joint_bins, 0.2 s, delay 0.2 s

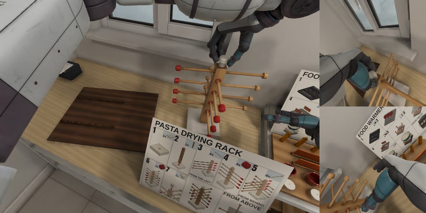R joints 70 81 -68 127 31 -32 151, 655 -281 237, 45 81 -38, 67 -58 -46, 119, tips 22 -13 152, 30 130 154, 6 130 155. L joints 124 13 -94 93 74 -115 133, 721 -53 396, 2 0 -100, -51 -86 -1, 26, tips 21 -35 153, 34 -81 154, 9 -82 155. Torso joints 483. Base. Head 17 48. Camera 190 24 685, 64 19 -74, 29 -96 0

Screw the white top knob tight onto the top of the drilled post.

128 128 128 128 128 128 128 254 128 128 128 128 128 128 128 128 128 128 128 128 128 128 128 128 23 128 128 128 128 128 128 128 128 128 128 128 128 128 128 128
